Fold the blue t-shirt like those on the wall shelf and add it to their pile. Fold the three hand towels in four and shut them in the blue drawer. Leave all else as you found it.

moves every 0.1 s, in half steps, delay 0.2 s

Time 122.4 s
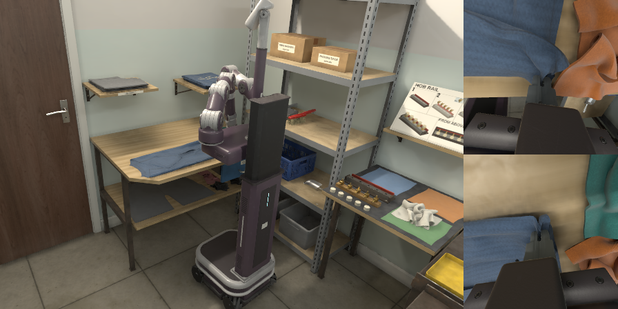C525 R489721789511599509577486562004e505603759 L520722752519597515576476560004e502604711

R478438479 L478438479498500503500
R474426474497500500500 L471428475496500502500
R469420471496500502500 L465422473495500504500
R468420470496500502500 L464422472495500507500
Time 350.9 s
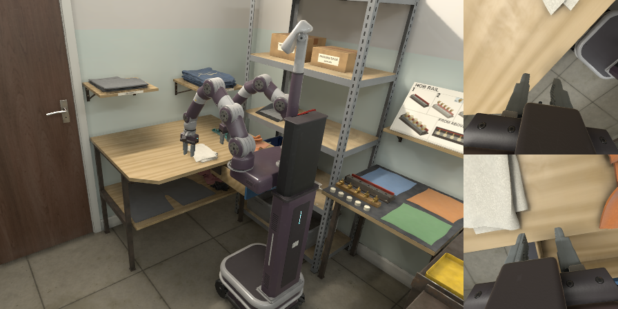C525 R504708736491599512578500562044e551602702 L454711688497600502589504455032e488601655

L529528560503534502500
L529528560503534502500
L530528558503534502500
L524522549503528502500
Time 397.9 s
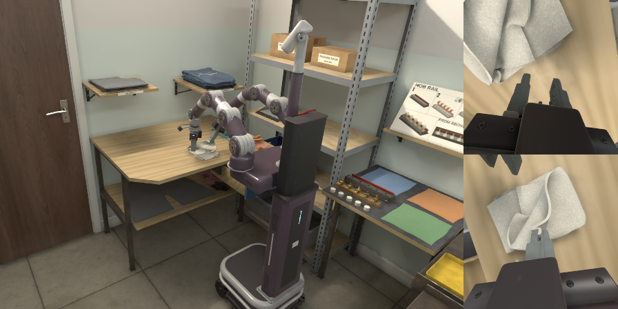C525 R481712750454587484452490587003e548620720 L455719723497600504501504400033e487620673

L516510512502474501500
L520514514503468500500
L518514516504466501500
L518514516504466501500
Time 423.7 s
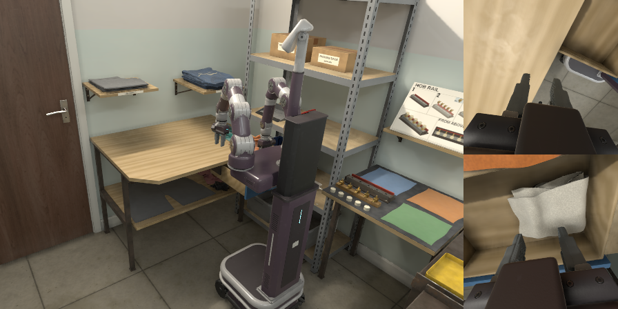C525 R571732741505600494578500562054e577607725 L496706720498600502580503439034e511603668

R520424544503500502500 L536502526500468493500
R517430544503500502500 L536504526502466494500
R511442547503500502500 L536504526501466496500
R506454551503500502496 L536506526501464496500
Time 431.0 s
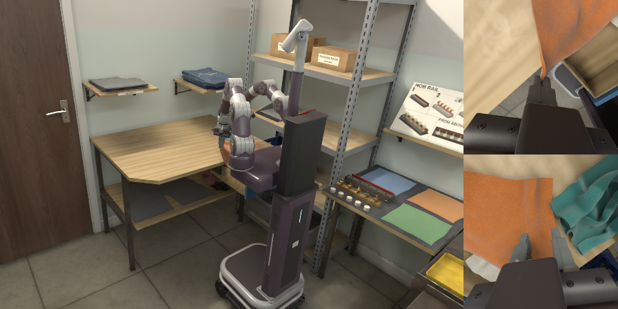C525 R524708787489598514486485598035e562614729 L498709715497600504596504472002e512601665

hold
hold
hold
L502498494 B501500500
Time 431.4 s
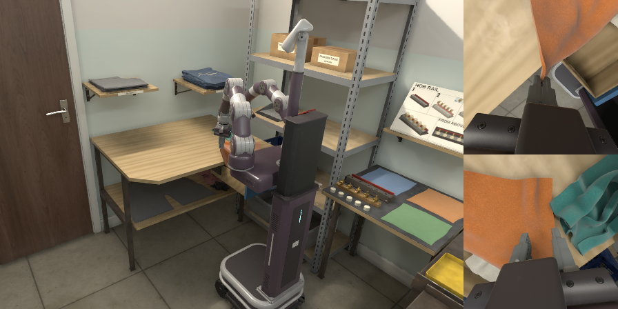C525 R524709787489598514486485598035e562614729 L498709715497600504596504472002e512601665

L504498491 B504500500
L508498489 B506500500
L510500485 B508500500
L513500482 B511500500
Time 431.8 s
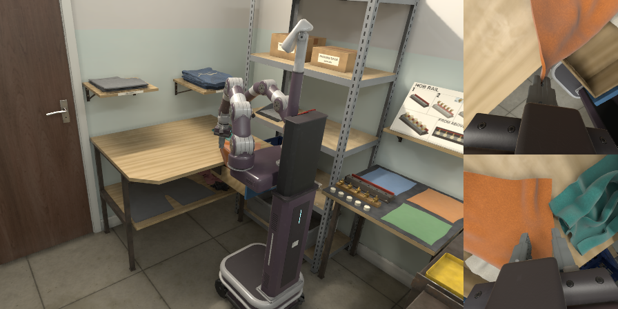C525 R523708788489598514487485598035e561615730 L498708715497600504596504472002e512600666

L516498477 B513500500
L516498477 B514500500
R500498497 L519498474 B515500500
L520498472 B516500500
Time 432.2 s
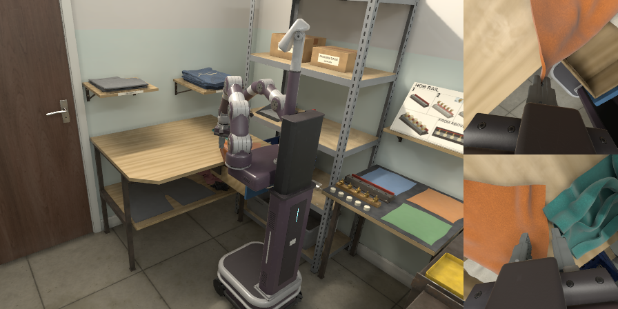C525 R520709792489598514487485598035e558615734 L498709715497600504596504472002e510598667

L520500472 B516500500
L520498472 B516500500
L519498474 B515500500
L517498476 B514499500
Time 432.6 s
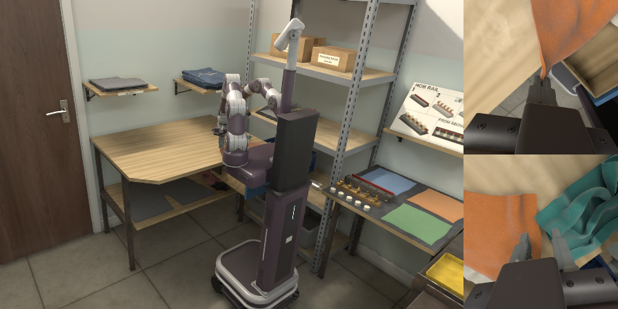C525 R516709797489598514487485598035e554614739 L498709715497600504596504472002e508596669

L516500477 B512499500
L514498480 B511500500
L510498485 B509500500
L507498487 B506500500
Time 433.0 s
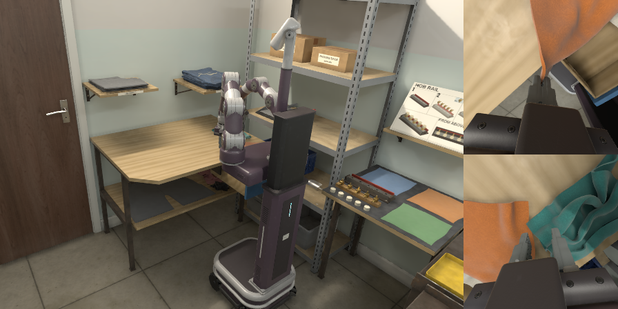C525 R513709801489598514487485598035e550614743 L498709715497600504596504472002e507595671

L504498491 B504500500
hold
hold
hold
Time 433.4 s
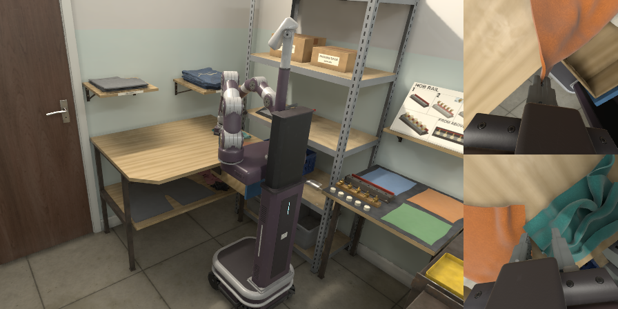C525 R511708803489598514487485598035e549614745 L498708715497600504596504472002e506594672

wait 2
R498502496498492499500
R496504492500480497500
R494508488499470494500
R494510488497464493500
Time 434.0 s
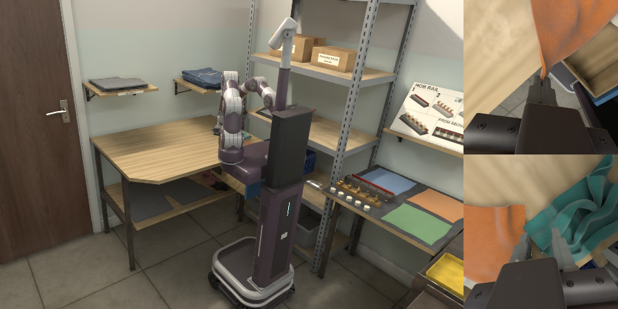C525 R511709802489599513482486597035e549615745 L498709715497600504596504472002e506594672

R492512487497462493500
R492512487497460493500
R492514487497460493500
R492512487496460495500
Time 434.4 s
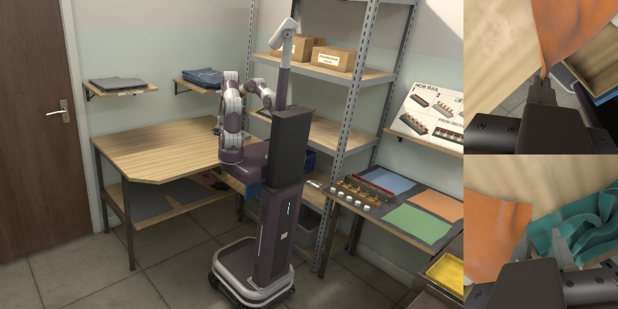C525 R510712800491599509457488590035e547618746 L498709715497600504596504472002e506594672

R492512487496462495500
R494512488497462493500
R494514488497460493500
R492512487497460493500
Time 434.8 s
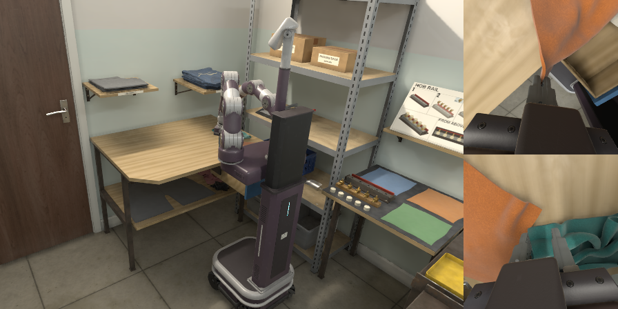C525 R508715798494600504433493574035e545621747 L498709715497600504596504472002e506594672

R493512490497462493500
R494514488497462493500
R492518487497460493500
R493520485499460494500
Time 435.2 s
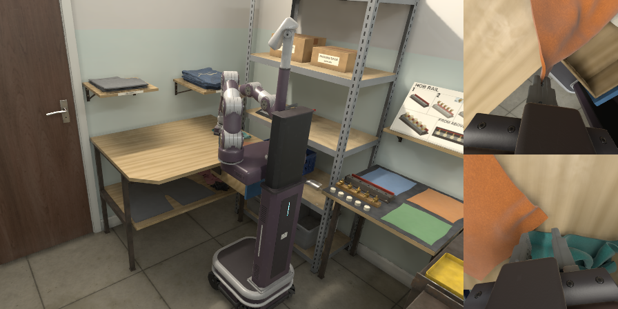C525 R506718796499600501414499552035e542625747 L498709715497600504596504472002e506594672

R495520487499462494500
R495520487499462494500
R495516489498470496500
R496512492500480497500
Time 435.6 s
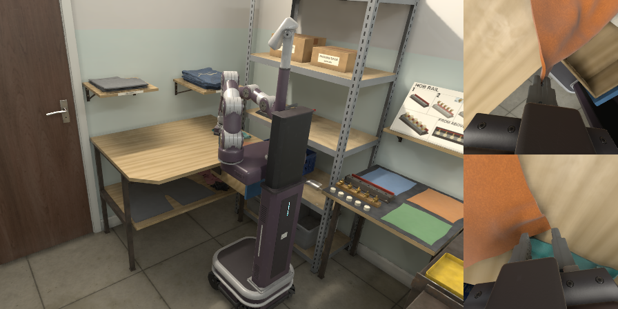C525 R505722793504600500403504525035e539629747 L498709715497600504596504472002e506594672

R498504496500490500500
R500500497500496500500
hold
R501498498
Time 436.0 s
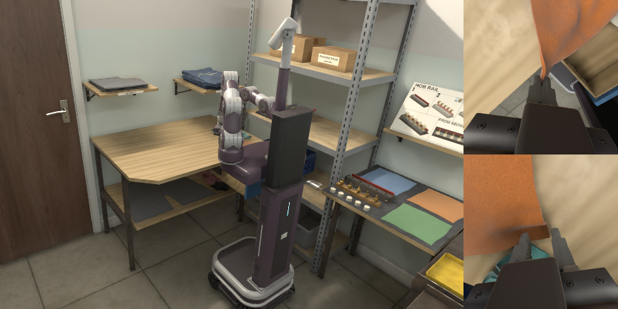C525 R504725792505600499401505511035e538630747 L498709715497600504596504472002e506594672

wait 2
R501514498
R502530497500500497500
R502534497
R501524498501500498494
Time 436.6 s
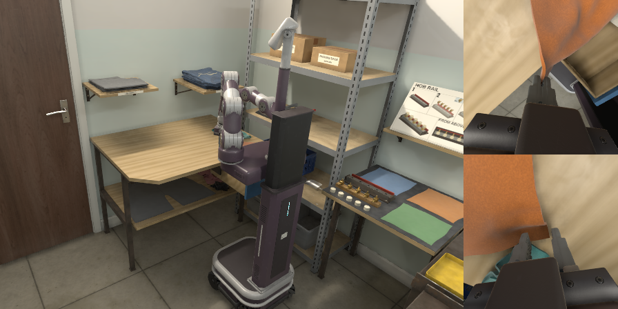C525 R504727792506600499401506511035e537633747 L498708715497600504596504472002e506594672

R503514500
R504506498500500500493
R507502497
R507502497501500498494
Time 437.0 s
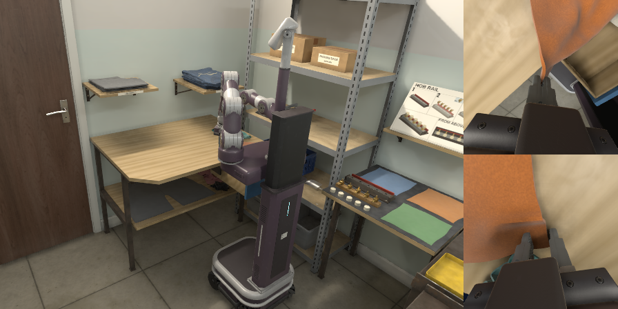C525 R505732792507600499401507511023e537636748 L498708715497600504596504472002e506594672

R507502497
R507504497498500499493 L501498498
R508502496498500499500
R508504496498500499493
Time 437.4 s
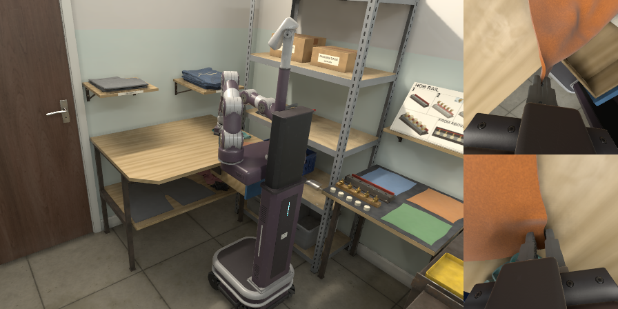C525 R505732792508600500401508511014e537635748 L498709715497600504596504472002e506594672

R508504496
R508504499
R508504499
hold
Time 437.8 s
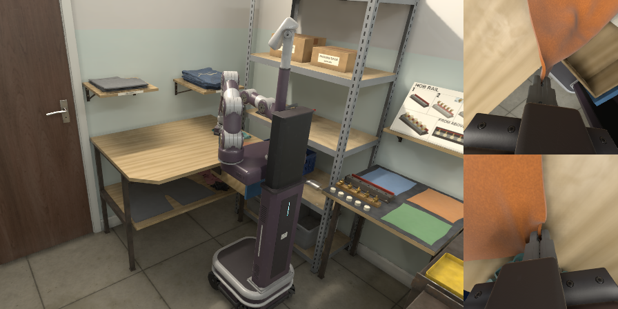C525 R507731792508600499401508511005e537635748 L498708715497600504596504472002e506594672

R507502497501502498500
hold
R504504498500500500500
R502502497
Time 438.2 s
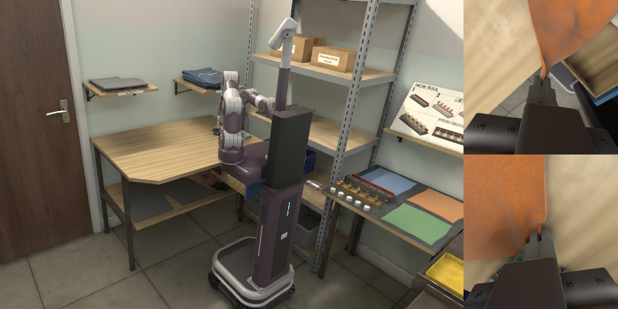C525 R507731792509600499401509512005e538634748 L498709715497600504596504472002e506594672

hold
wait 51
R503496490500502500500
R502490480500504503500
R501480471501504506500 L498498496500502500500
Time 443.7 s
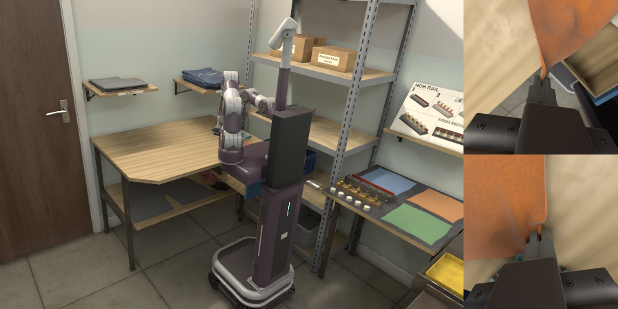C525 R507731792508600499401508512005e538633748 L498708715497600504596504472002e506594672

R499470467501506508500 L496496492
R498464462501510508500 L490492486500506500500
R499460460503512507500 L482488480502510501500
R497456459503514507500 L476486475500512503500
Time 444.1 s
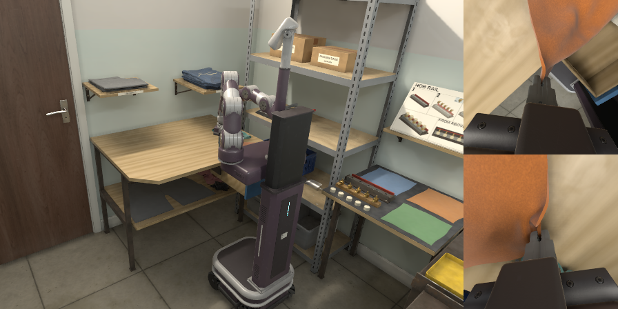C525 R507727786504600500401504516005e540624744 L497708714497600504596504471002e505593671

R497454459503516507500 L474486471499514502500
R499462467502512504500 L479488478499512502500
R500472476502508504500 L484490484499508502500
L491494491
